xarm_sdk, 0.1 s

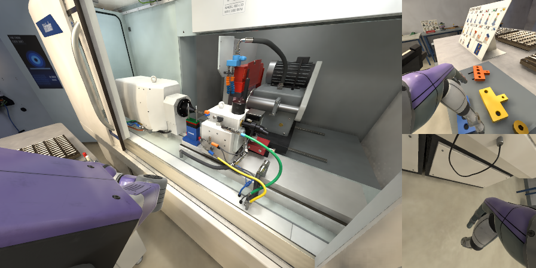R 60 -372 640, -48 4 -88, 68 -62 -39, 13, tips 14 27 125, 15 67 125, 6 43 74, -10 40 66. L -72 682 994, 4 47 -88, 99 -14 -3, 68, tips 15 9 124, 15 -103 125, 6 -44 74, -10 -40 66. Base. Head 37 31. Camera 76 54 1456, 68 52 -52, 60 -80 0
right.set_servo_cartesian([59.6, -372.2, 639.7, -155.8, 15.7, 54.3])
right.set_gripper_position(116)
right.move_thumb(14.4, 27.0, 124.6)
right.move_index(15.1, 66.7, 125.4)
right.move_middle(6.2, 43.5, 74.2)
right.move_ring(-9.8, 40.2, 65.6)
left.set_servo_cartesian([-72.3, 682.0, 993.7, -178.3, -28.1, 81.1])
left.set_gripper_position(599)
left.move_thumb(15.4, 9.3, 123.7)
left.move_index(15.2, -103.0, 124.6)
left.move_middle(5.9, -43.7, 74.2)
left.move_ring(-9.8, -40.4, 65.6)
base.move(0.0, 0.0, 0.0)
head.move(37.2, 31.4)

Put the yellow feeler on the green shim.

right.set_servo_cartesian([59.5, -372.1, 639.7, -155.8, 15.7, 54.3])
right.set_gripper_position(113)
right.move_thumb(14.5, 27.5, 124.1)
right.move_index(14.9, 65.8, 124.9)
right.move_middle(6.3, 43.2, 74.0)
right.move_ring(-9.8, 40.2, 65.7)
left.set_servo_cartesian([-69.7, 700.9, 984.7, -178.3, -28.0, 81.1])
left.set_gripper_position(602)
left.move_thumb(15.4, 9.5, 124.5)
left.move_index(15.3, -103.5, 124.4)
left.move_middle(5.7, -43.8, 74.0)
left.move_ring(-9.9, -40.7, 64.9)
base.move(0.2, 0.0, 0.0)
